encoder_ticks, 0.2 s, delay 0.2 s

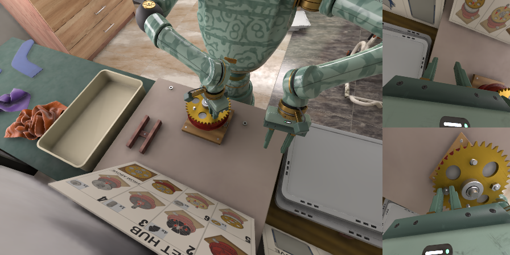R joints 97 1 -100 75 -114 96 81, 470 48 148, 0 0 -100, -60 -80 0, 16. L joints 105 55 -106 109 -134 81 42, 534 278 185, 43 4 -90, 9 -100 0, 40. Torso joints 386. Base. Camera 842 193 755, -41 -28 -87, -43 90 -9
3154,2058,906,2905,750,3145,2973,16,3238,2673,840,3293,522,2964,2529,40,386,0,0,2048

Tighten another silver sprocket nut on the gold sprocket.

3125,2065,945,2908,695,3182,3438,26,3238,2673,840,3293,522,2964,2529,40,386,0,0,2048
